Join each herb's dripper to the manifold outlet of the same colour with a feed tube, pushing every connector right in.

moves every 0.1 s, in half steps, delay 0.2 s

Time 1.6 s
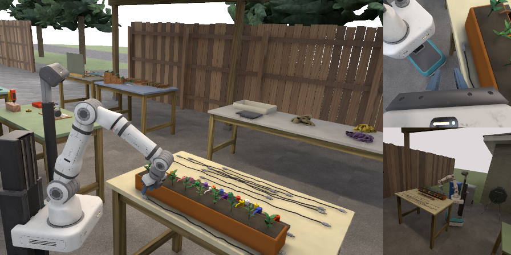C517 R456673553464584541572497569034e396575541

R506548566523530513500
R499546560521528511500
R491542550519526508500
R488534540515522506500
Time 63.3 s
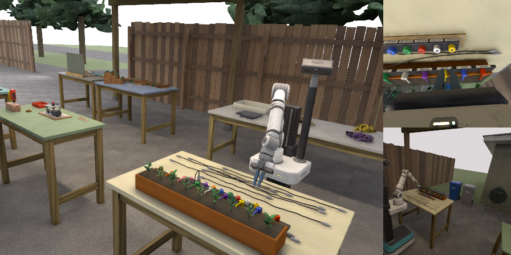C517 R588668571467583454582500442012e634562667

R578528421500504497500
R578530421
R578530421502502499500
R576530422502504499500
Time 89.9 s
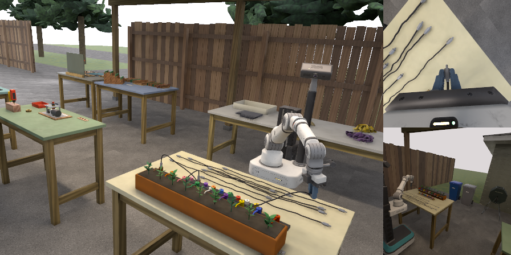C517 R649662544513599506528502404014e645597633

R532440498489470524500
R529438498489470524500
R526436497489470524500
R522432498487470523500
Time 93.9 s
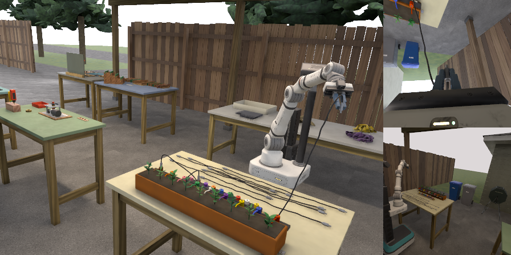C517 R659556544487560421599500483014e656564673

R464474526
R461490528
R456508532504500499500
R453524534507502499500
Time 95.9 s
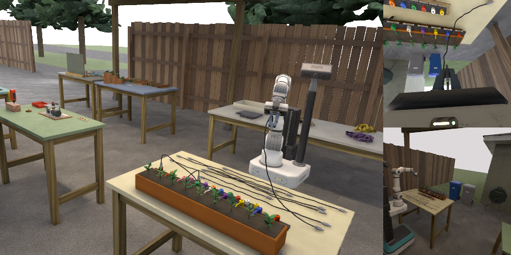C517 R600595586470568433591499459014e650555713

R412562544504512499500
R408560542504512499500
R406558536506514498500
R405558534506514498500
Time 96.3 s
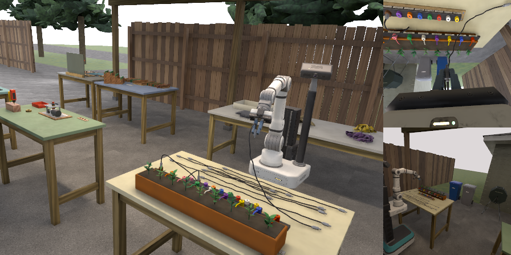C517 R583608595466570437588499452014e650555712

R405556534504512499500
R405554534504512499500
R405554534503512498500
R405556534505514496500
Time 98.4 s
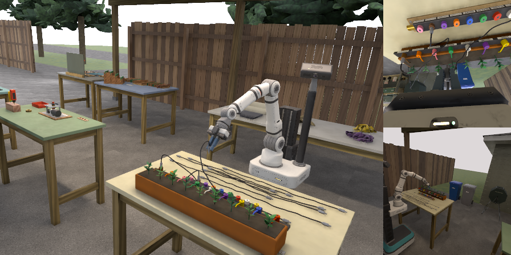C517 R531640615457577453574500432014e625561695

R500554500e498546497
R500550500e499546498
R500544500e500546500
R501546502e500546500
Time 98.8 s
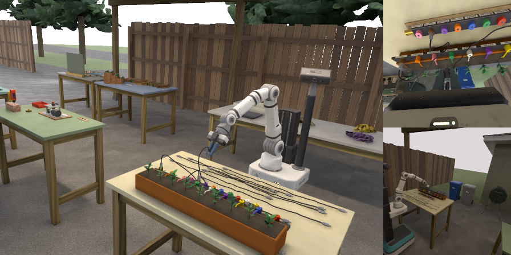C517 R531649614457577453574500432014e625569694

R500544500e500546500
R500544500e500546500
R500542500e500546500
R501546502e500546500
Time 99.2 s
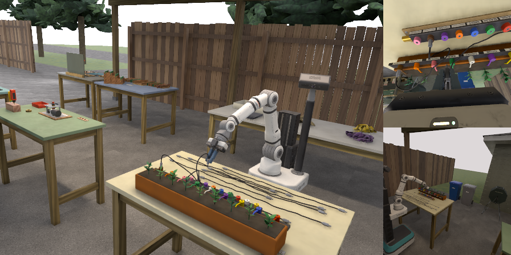C517 R530659615457577453574500432014e625578694

R500546500e500546500
R500546500e500546500
R500544500e500546500
R500544500e500546500
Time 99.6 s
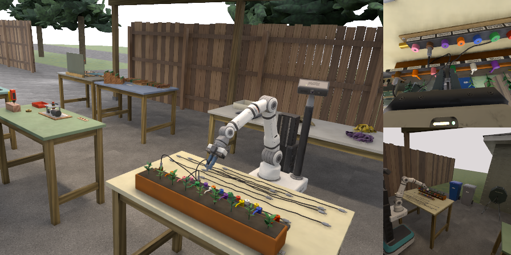C517 R531668615457577453574500432014e625587694

R500544500e500546500
R500540500e501544502
R500530500e502542503
R500516500e502528503
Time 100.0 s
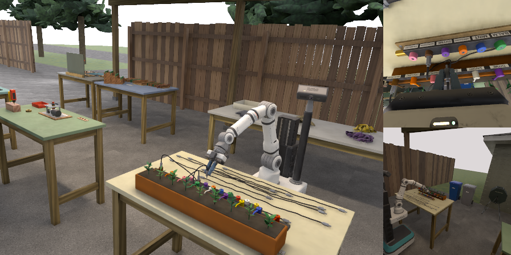C517 R531677614457577453574500432014e625597694

hold
hold
hold
hold
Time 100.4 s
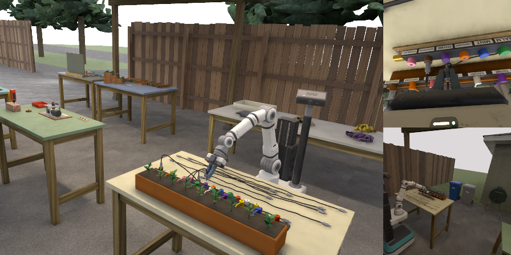C517 R530681614457577453574500432014e625602695

hold
R498508501
R497514502
R497514502
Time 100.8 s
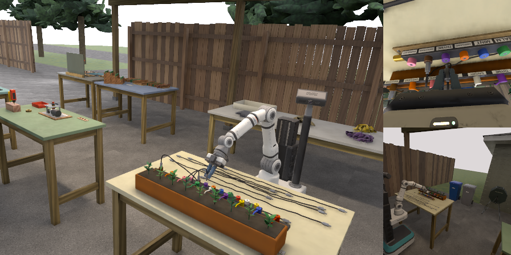C517 R530681614457577453574500432014e625602695

R498510501
R500512500
R500514500
R502516499
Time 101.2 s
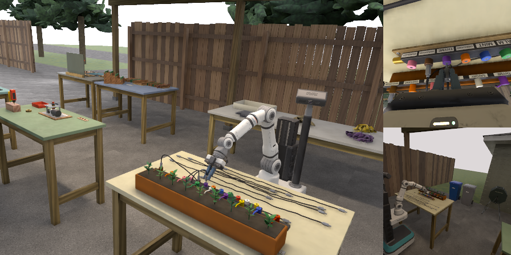C517 R530684615457577453574500432014e625603694

R500516500
R500524500503500498500
R500532500
R500530500505500496500
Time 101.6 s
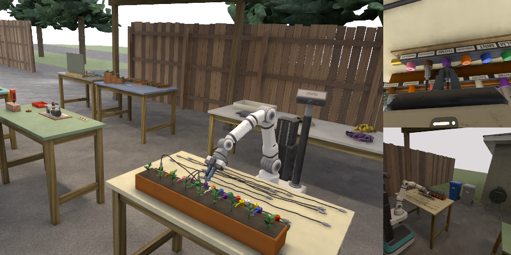C517 R530686615456576452574500432014e624603694

R499532498
R499530498
hold
R500514500
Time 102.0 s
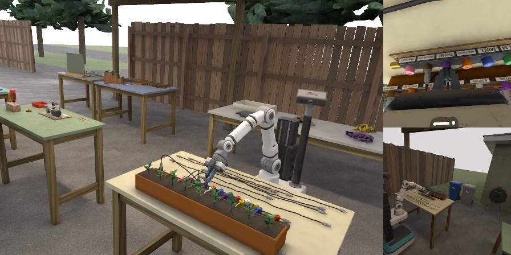C517 R530688615456576453574500432015e623603693

R501504502503498498500
R501498502502498499500
R501496502500500500500
hold
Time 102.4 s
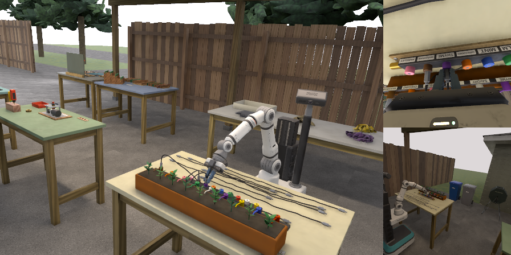C517 R530688615457577453574500433014e623603693

hold
R501496502500500500511
hold
hold
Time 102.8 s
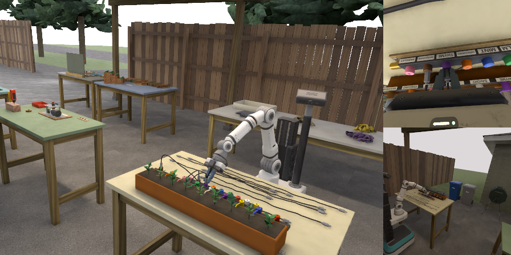C517 R530688615457577453574500433014e623603693

hold
R500500500
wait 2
R507482509505504496500
R518462519510508490500
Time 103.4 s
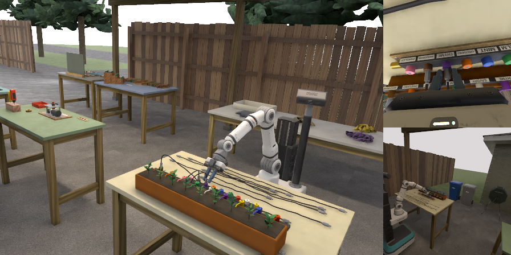C517 R530688615457577453574500433025e623603693

R528438532514512486500
R534430540518516481500
R539416543521518478500
R545412544521520475500
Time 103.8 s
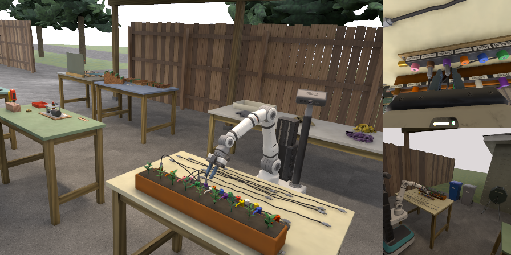C517 R533681618459582459571500429025e627602695

R553418535522520473500
R562432520521520471500
R571450500521520471500
R579468481519520470500
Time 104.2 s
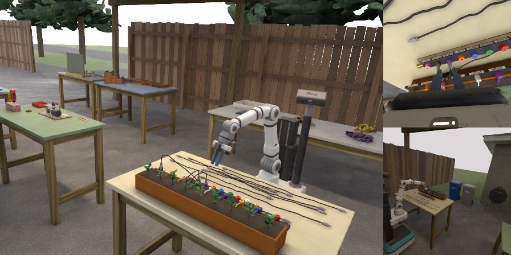C517 R542664626469592476561500421025e632600699

R584488462519520470500
R588506446516520469500
R590520434515520468500
R588528428514520466500
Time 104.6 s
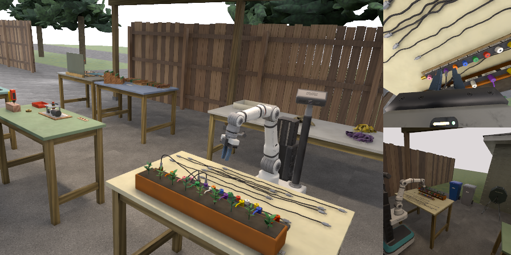C517 R557657624486599492549500413025e631601694

R582534420514520466500
R577538417511520466500
R573540412510520467500
R568540408508520465500
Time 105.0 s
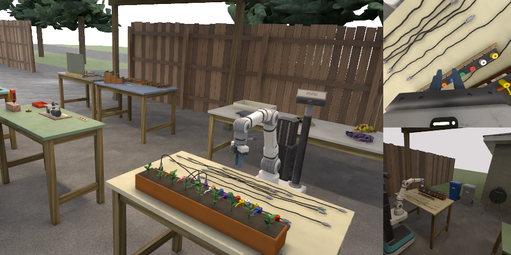C517 R574661610507600503536501407025e627605682

R562538405507520467500
R556536403506520465500
R554532401506520465500
R552532398503520465500
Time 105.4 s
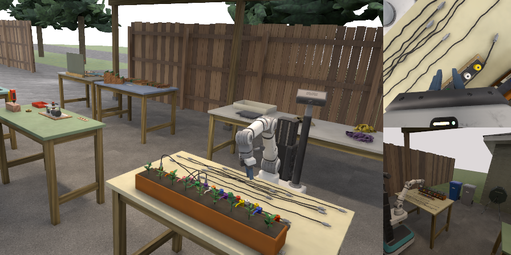C517 R588669592530595508523501403025e620615666

R549532395503520465500
R548530396501520466500
R545532398500518467500
R542534408499516473500
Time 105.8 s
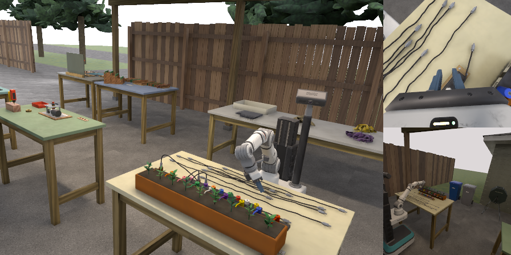C517 R598675572552585505509501400025e614630649

R538540429498512481500
R535548447
R528542465498504497500
R523536474
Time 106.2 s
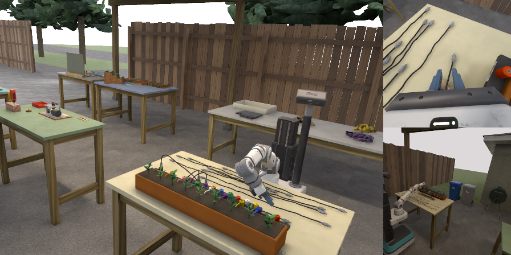C517 R607682554567574500498501400025e611649636

R512522486499500498500
hold
hold
hold
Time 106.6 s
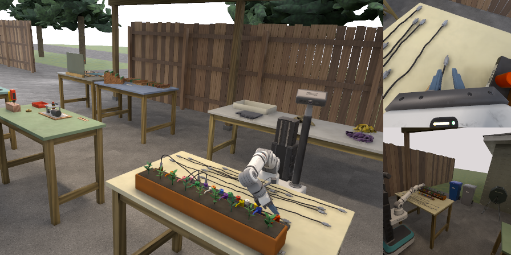C517 R611689548568573498497500400025e612653633

hold
R512504499501506502500
R524510499501514504500
R538516500499520506500
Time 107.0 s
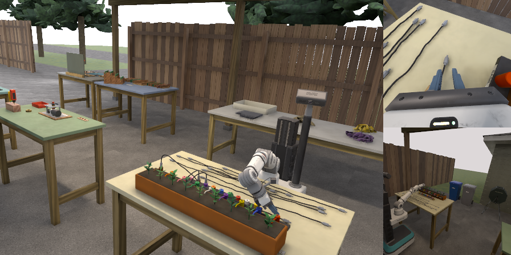C517 R611690548568573498497500400025e612653633

R542518502499522506500
R544522501501524507500
R542520502501524507500
R535522503502520506500
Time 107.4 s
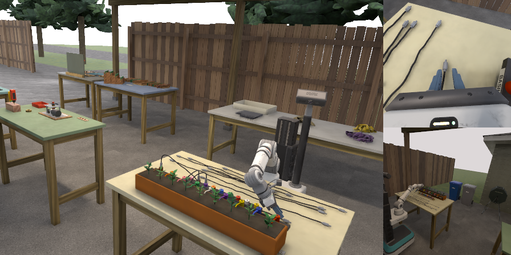C517 R619693548565575489484500401025e617641638

R526524500501514504500
R514526499
R506522501
R500514500500502500500
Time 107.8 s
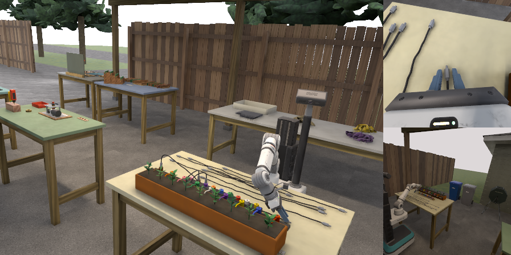C517 R625697548561578483472500404025e623632643

hold
R500500500500500500500
hold
hold
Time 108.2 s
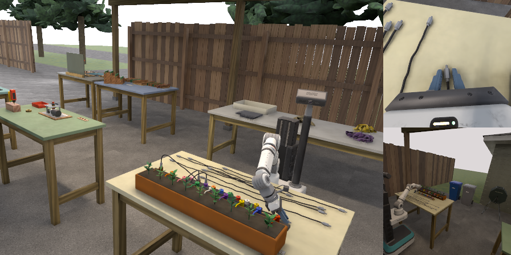C517 R625701548560578481470500405025e624632643

R501498502500500500475
hold
hold
hold
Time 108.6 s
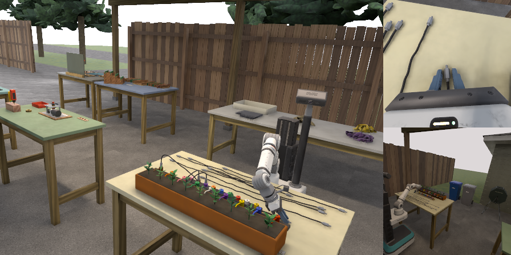C517 R625701549560578482471500404020e624632643

hold
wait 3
R498486501501496504500
R497470502503490510500
R497452502505484519500
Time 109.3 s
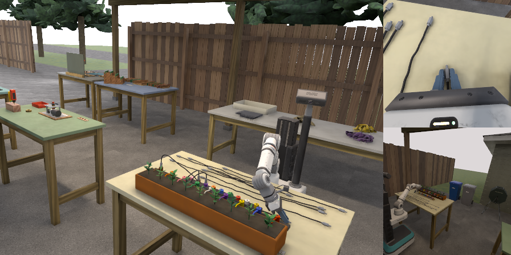C517 R625701549560578482471500404014e624632643

R494444505506480523500
R480442510505476526500
R464446516504474528500
R448456521504474530500
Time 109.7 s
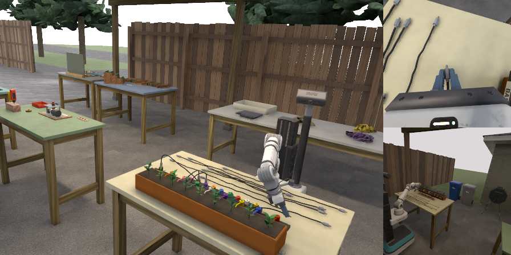C517 R624691549551586491482500402014e626632642

R437460524502474532500
R430464525501474530500
R426468525499472528500
R424470527498472530500
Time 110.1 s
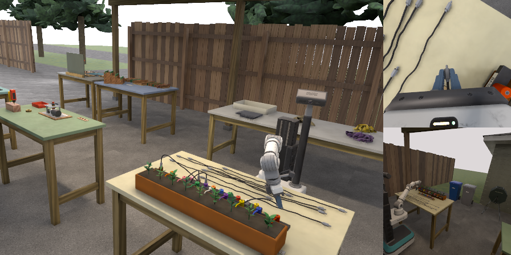C517 R614682553533594500500500400014e626634641

R424468527496474531500
R425466524494474531500
R423468522494474531500
R425468524492474529500
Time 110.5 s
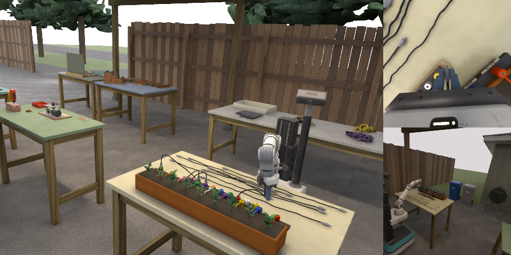C517 R598676558513599502519499402014e624633642

R426466523492474529500
R425466521489474529500
R424466519489474529500
R425464521487474528500
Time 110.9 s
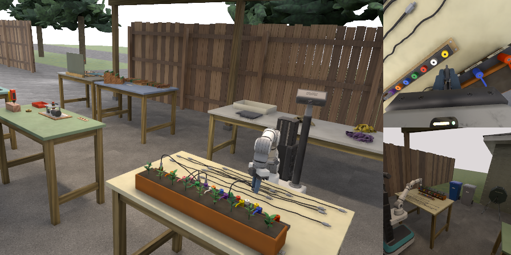C517 R583669563494600497537500407014e623627648

R426464520485472527500
R430466517484472525500
R430470515484474525500
R435478511481474525500
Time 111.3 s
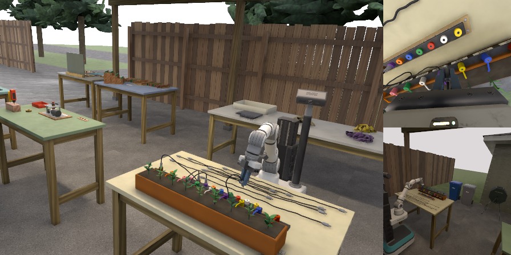C517 R568663567477596485554500416014e623620657

R440490504480474523500
R454510493480476520500
R467530480482478519500
R479540476484480515500
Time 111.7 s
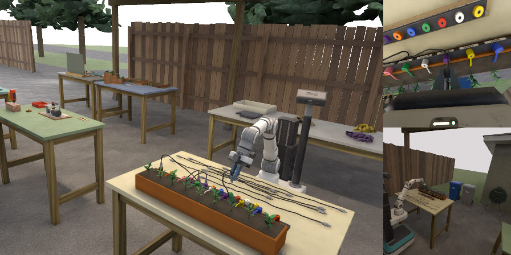C517 R555659568466588468568500427014e623614666

R484536480484482512500
R489528483487486510500
R492524486491490507500
R495514491
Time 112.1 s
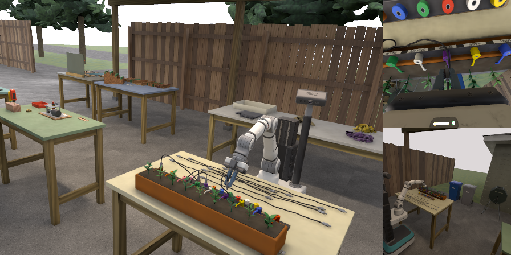C517 R551667564463580454578500437014e623612669

hold
hold
hold
hold
R501508502
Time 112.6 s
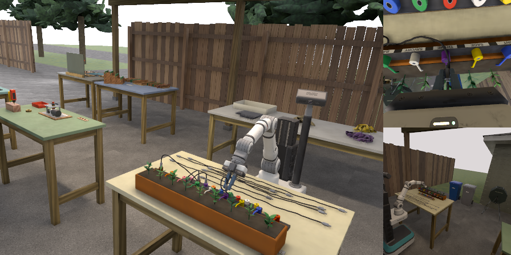C517 R550669563462578450579500439014e623612670

R502514503
R504514502
R508506497
R515502490
R517500486
